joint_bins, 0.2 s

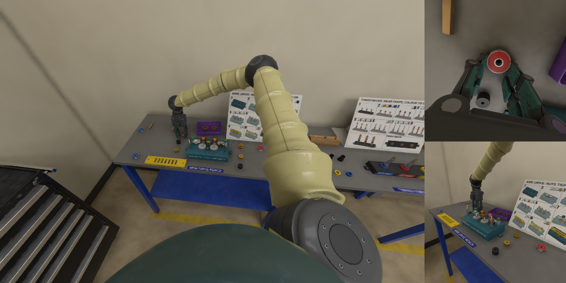R joints 105 39 47 83 -72 -60 -103, 847 -312 21, -1 0 -100, -67 -74 1, 38. Torso joints 701. Base. Head -35 45. Camera 117 -48 702, 58 -40 -71, -57 -82 0

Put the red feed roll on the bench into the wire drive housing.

130 129 128 129 128 127 128 66 128 128 128 128 128 128
